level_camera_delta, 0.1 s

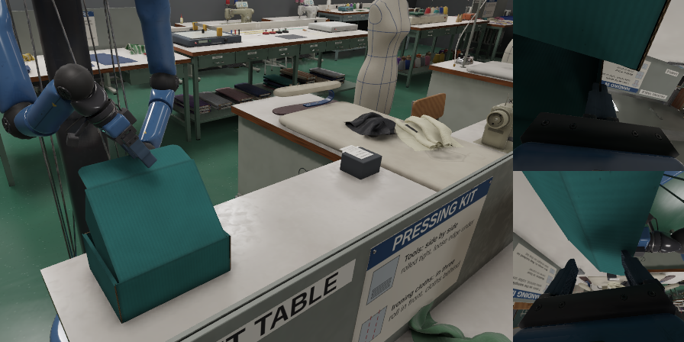R -265 410 854, 48 85 23, -61 13 78, 80. L -181 553 938, 67 13 -73, 72 9 69, 2. Base. Camera 724, 1 46 89, 100 -3 0

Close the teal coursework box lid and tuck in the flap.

R499519502499500503501 L500499500500500501498 B500500500
